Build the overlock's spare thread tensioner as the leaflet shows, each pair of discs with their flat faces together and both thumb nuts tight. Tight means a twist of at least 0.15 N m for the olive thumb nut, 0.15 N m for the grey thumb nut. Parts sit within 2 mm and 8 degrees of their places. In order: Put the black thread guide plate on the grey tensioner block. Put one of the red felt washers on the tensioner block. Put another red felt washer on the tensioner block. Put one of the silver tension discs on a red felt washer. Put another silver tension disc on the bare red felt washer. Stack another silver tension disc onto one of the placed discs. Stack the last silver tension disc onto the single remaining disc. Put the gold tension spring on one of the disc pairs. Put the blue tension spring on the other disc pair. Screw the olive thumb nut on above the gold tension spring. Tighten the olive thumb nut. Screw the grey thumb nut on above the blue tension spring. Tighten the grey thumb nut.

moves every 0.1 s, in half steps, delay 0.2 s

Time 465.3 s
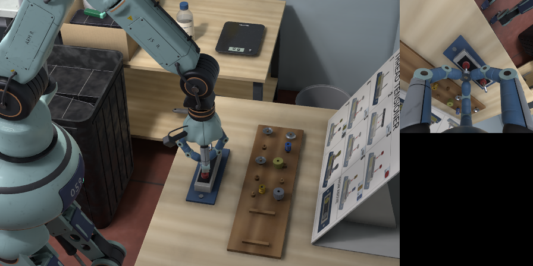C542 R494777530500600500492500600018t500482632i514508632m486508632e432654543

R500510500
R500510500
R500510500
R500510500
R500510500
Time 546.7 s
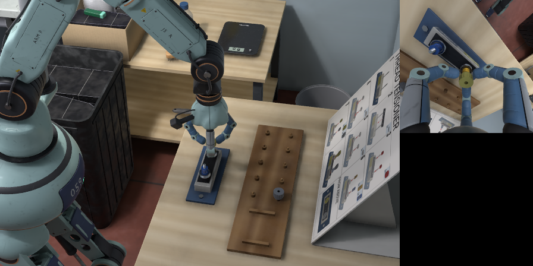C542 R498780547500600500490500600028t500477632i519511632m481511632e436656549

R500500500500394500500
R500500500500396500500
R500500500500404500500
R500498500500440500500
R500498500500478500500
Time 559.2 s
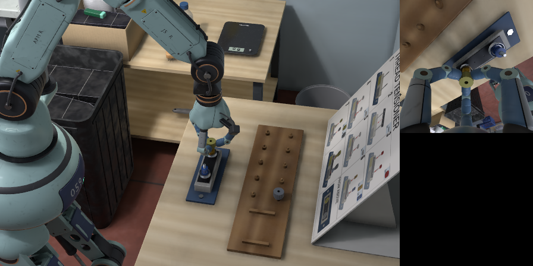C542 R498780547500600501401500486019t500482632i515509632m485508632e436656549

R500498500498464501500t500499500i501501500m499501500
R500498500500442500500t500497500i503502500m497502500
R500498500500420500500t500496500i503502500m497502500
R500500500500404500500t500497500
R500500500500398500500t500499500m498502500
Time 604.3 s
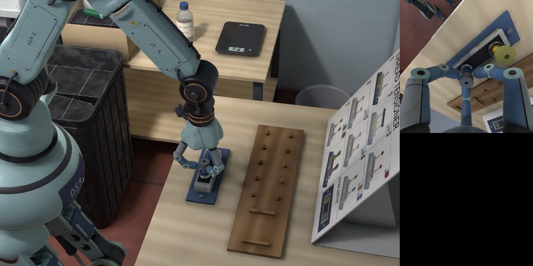C542 R494780530501600500598500520029t500478632i520511632m480511632e434655543

R500500500500398500500
R500500500500398500500
R500500500500398500500
R500500500501398502500
R500500500499396502500
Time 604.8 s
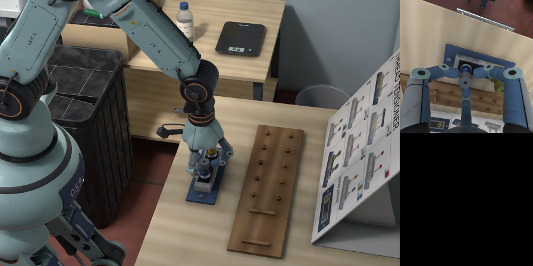C542 R494780530500600500538500593029t500478633i520511632m480511632e434655543

R500500500500398500500
R500500500500406500500
R500500500500442500500
R500500500
R500500500500498500500
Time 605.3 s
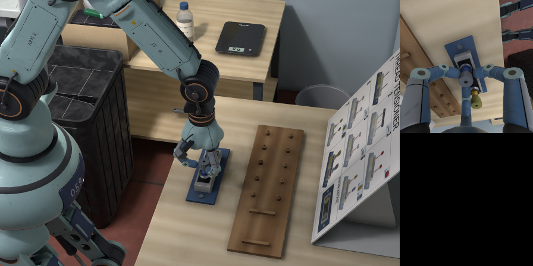C542 R494780530500600500447500585029t500478633i520511632m480511632e434655543

hold
Rt500505500i496498500m504498500
R500500500500508500500
R500500500500518500500t500505500i496498500m504498500
R500500500500538500500t500499499i496498500m504498500
R498500501500558500500t500498499i500501500m504498500
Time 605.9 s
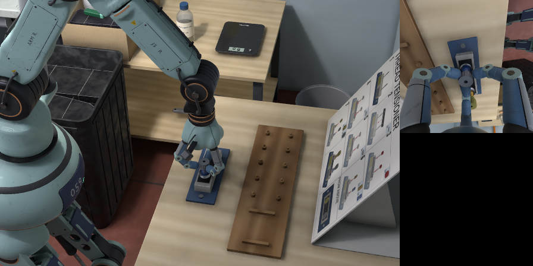C542 R494780530500600500441500581023t500481633i517510632m483510633e434655543

R498500501499580498500t500503498i496498498m503498498
R500500500499596498500t500510495i489494493m510494493
R500500500500604500500t500515491i483490487m515490486
R500500500500606500500t500515491i483490486m517489485
R500500500499608498500
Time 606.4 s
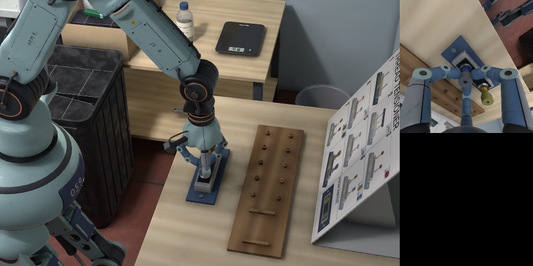C542 R494780530500600500499500600019t500481632i515508632m486509632e434655543

R500498500499606498500m516488486
R500498500502606499500t500513492i484492488
R500498500502608499500
R498498501499604498500
R498500501499606498500
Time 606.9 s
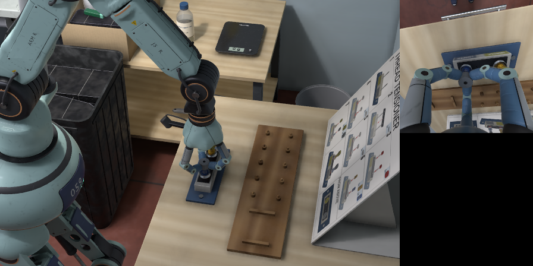C542 R494781530500600500585500553017t500483632i514507631m486509632e434655543

R498498501499606498500
R498498501500606500500
R498498501502608499500i483492487m516486486
R498498501501604498500
R496498501499588498500
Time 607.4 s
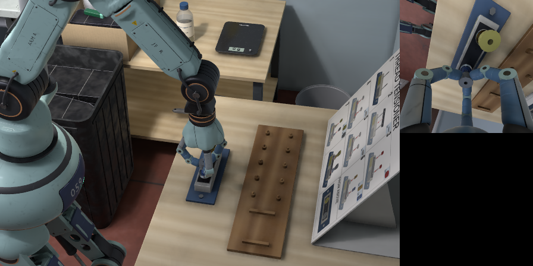C542 R494781530500600499590500457016t500483632i514507631m486509632e434655543

R496498501499572498500
R496500501500566500500
R497498503500566500500
R497498503500566500500
R497500503499566498500
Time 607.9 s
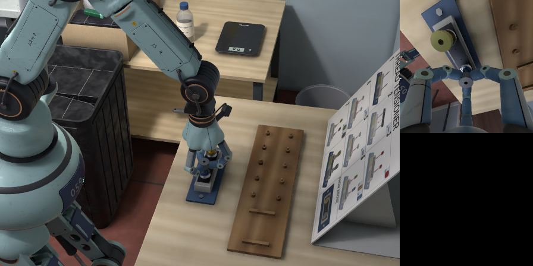C542 R494781529500600500531500405016t500483632i514508631m486509632e434655543

R497498503498566499500
R497498503500566500500m515485485
R497500503500566500500
R497498503500566500500
R499498502500564500500
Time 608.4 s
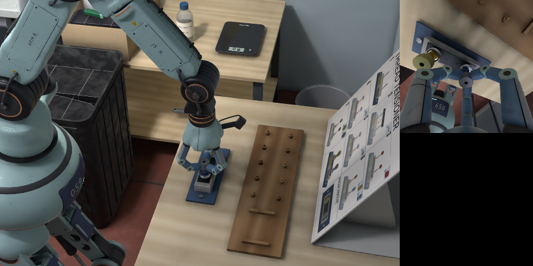C542 R494781529500600500469500405016t500484632i514507631m486509632e434655543

R499500502498566499500
R499498504498566499500
R499498504500566500500
R499498502500566500500
R501498502500564500500i481494487m512483486
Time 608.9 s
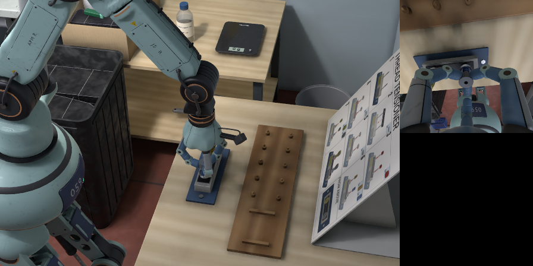C542 R494781529500600500419500441016t500483632i515507632m488510631e434655543

R501498502500548500500
R501498502500530500500
R500500500500500500500
hold
Rt500512492m510482486
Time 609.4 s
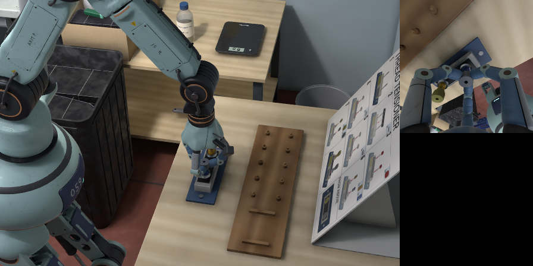C542 R494781530500600500401500486016t500483632i516506632m489510631e434655543

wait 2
Ri482493487m511483486
Rt500506497i490497495m506493495
Rt500499500i499500500m501500500
Rt500498500i502501500m498501500
Rt500496500i503502500m496501500
Rt500489501i509507500m487504500
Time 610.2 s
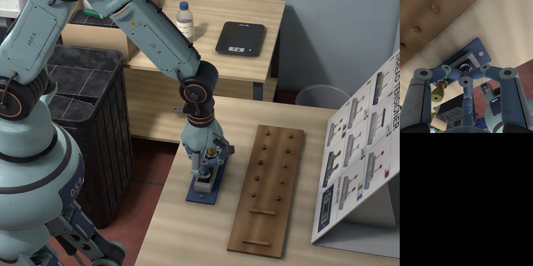C542 R494781530500600500402500481018t500482632i516506632m489511632e434655543

Rt500484505i518513507m477509507
Rt500486507i514510508m482508508
Rt500492505i508506506m490504506
hold
hold
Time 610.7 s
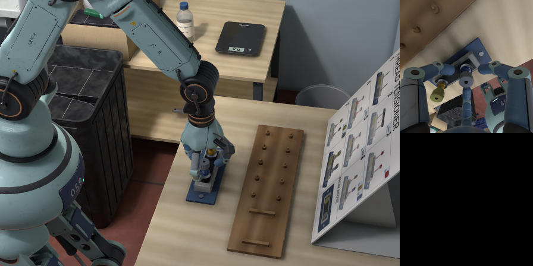C542 R494781530500600500402500481055t500466637i532517638m469519637e434655543

Rt500499500
Rt500500499
R500498500
R500496500t500500501
R500486500t500499501
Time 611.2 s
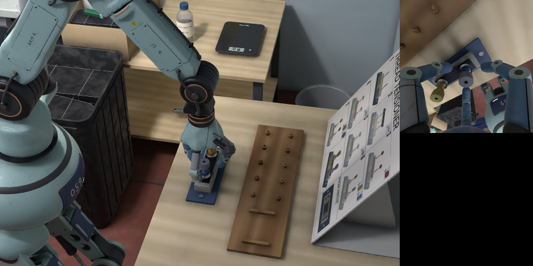C542 R494781530500600500402500481060t500462639i533519640m467519640e434655543

R500474500
R500454500
R500434500
R492420502
R485412504
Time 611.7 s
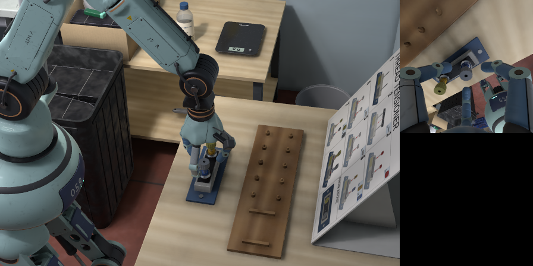C542 R494774530500600500402500481060t500462639i533519640m467519640e430653543

R474414505
R463422508
R461434511
R465448510
R474464505
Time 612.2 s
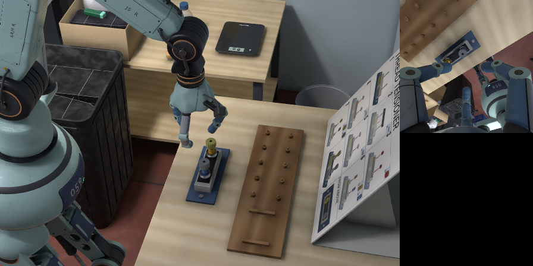C542 R489752531501600500402501481060t500462639i533519640m467519640e414646547

R484476502
R490486503
R494492502
R498496501
hold
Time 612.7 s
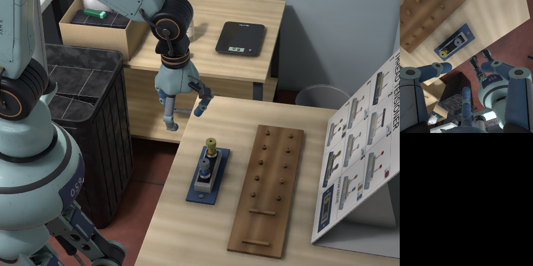C542 R482742532500600500402500481060t500462639i533519640m467519640e404643549

hold
hold
hold
hold
hold
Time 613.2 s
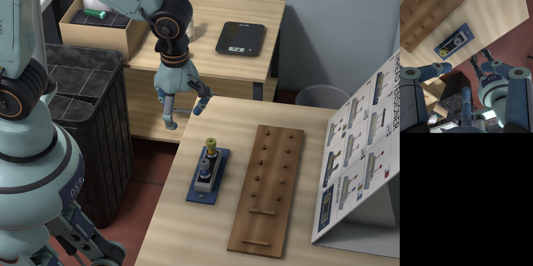C542 R482742533500600500402500481060t500462639i533519640m467519640e404643550

hold
hold
hold
hold
hold
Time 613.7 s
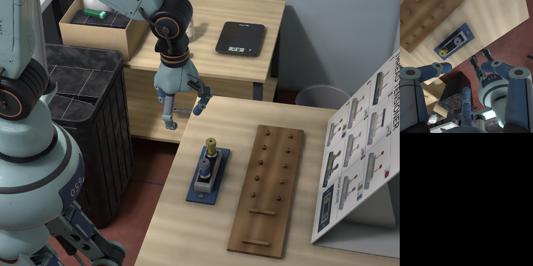C542 R482742533500600500402500481060t500462639i533519640m467519640e404643550

done
